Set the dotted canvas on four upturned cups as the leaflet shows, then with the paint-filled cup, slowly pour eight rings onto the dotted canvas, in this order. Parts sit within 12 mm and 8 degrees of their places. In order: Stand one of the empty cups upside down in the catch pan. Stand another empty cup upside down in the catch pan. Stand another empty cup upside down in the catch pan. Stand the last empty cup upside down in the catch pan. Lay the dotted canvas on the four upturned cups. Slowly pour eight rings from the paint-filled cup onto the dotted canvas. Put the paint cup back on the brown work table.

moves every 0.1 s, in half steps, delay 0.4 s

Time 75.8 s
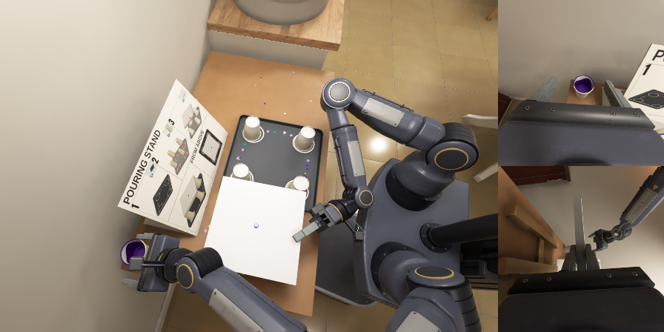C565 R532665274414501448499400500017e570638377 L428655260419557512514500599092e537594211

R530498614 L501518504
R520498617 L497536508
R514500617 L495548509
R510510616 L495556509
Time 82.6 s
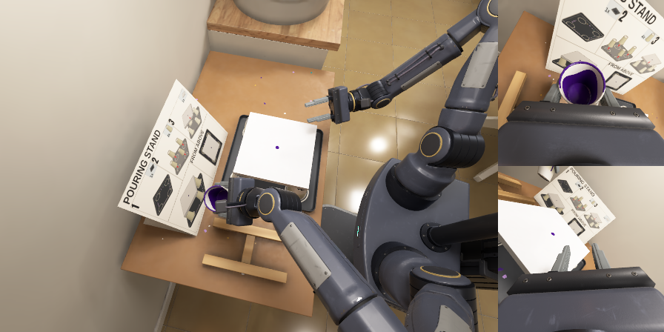C565 R548656373404520483474431567042e651582392 L480655301438573529505467594062e547579219

R479506531471518479500e499504504 L573510587508482484500
R479508531471520479500e505520517 L572510585508480484500
R479510531472520482500e509532529 L571508587508476484500
R479512531471518481500e506536532 L573508589510476482500
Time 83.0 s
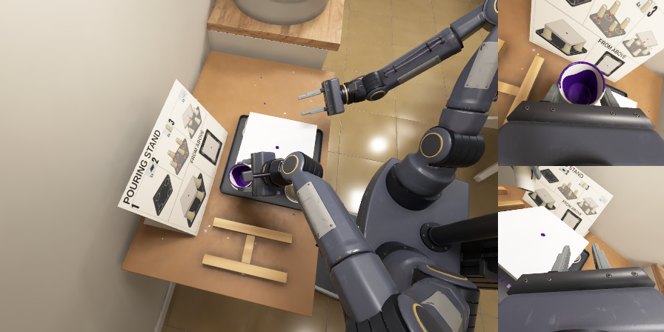C565 R542656380405530490475450583042e650580390 L496658318443578525495466594062e542580232

R481512531471518481500e497532527 L571510588510476482500
R481510529473518480500 L565512580516478480500
R481510523474516483500 L563516575521482478500
R485508518481512487500 L547516559525488477500
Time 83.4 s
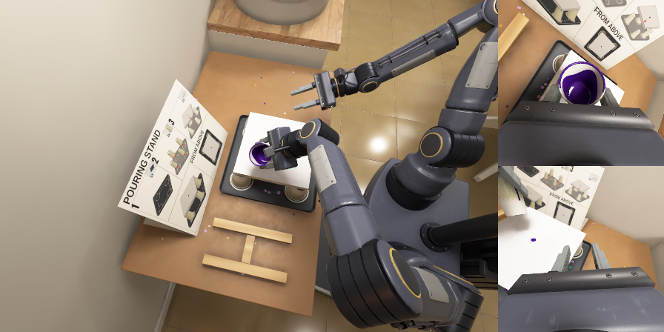C565 R537658387410543495482472594042e651583393 L510660336449583522476462590062e540584250

R490506511488508492500 L532516541526494480500
R495500507493506495500e488496498 L518514521523498483500
R498498499497502497500 L509510510517500489500
L505504504510502495500
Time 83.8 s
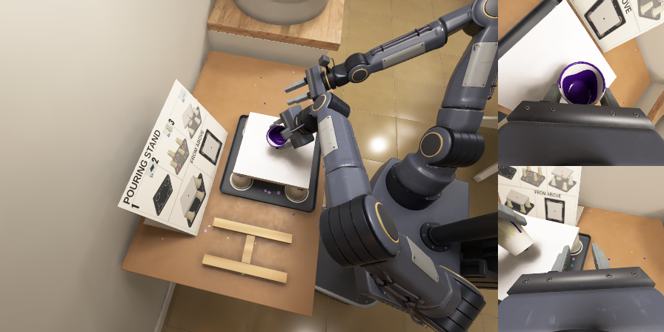C565 R533661393416554496492494599042e649588397 L524663354458588523457458580062e541589266

hold
R503498499
hold
hold
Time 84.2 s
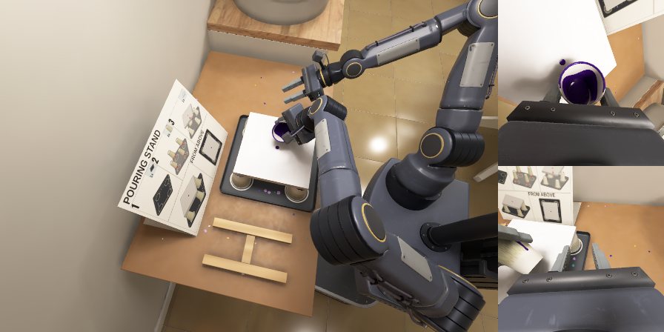C565 R531662395418557496496501600042e647588398 L529666361468588535449452572062e538592265

L501498498500498500500
hold
R501500496
L501498496
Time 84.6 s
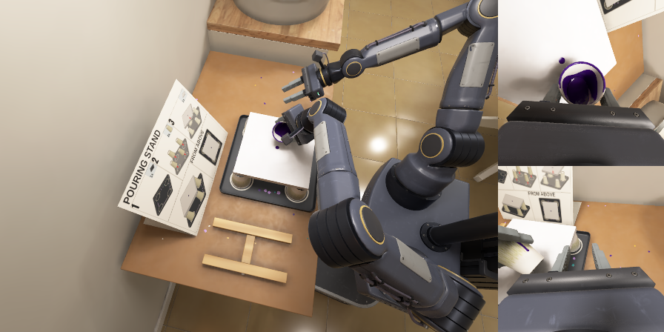C565 R532662395418558496496501600042e647588398 L529667361468587537450451571062e538593265

R501498496
hold
hold
hold
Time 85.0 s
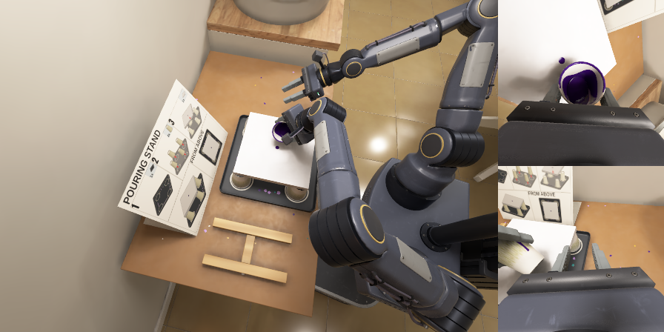C565 R532662395418558496496501600042e647588398 L529667361468587537449452571062e538593265

hold
hold
hold
L501500498503500497500
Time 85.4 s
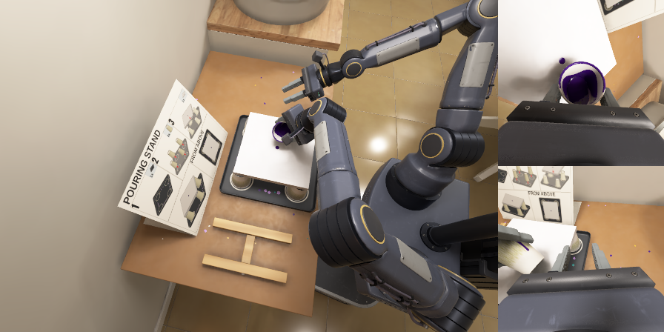C565 R532662395418558496495501600042e647588398 L529667361468587537449451571062e538592265

L501500498508500494500
L501500498511500493500
L499498496512500491500
L501500496513500492500
